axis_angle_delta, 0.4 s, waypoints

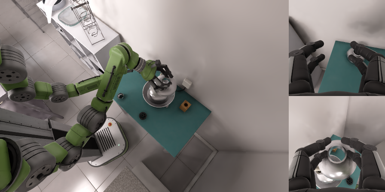R 647 -103 457, 61 -54 -59, -66 -75 0, 20, tips 19 -19 144, 18 17 144, -18 29 146, -18 -29 146. L 588 301 133, 78 46 -43, 51 -86 0, 59, tips 18 37 146, 18 -38 146, -18 -38 146, -18 38 146. Base. Camera 424 -336 1065, 14 34 -93, 88 -47 -4

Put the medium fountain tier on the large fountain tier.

right position: -0.3 6.9 1.0; rotation: -0.46 0.59 0.66 0.8; gripper: 2.0; thumb: 0.0 0.0 0.0; index: 0.0 -0.1 -0.1; middle: 0.0 -1.3 -0.3; ring: 0.0 1.4 -0.3
left position: 0.0 0.0 0.1; rotation: 0.42 0.39 -0.82 0.3; gripper: 5.9; thumb: 0.0 0.0 0.0; index: 0.0 0.0 0.0; middle: 0.0 -0.1 0.0; ring: 0.0 0.0 0.0
base: 0.0 0.0 0.0
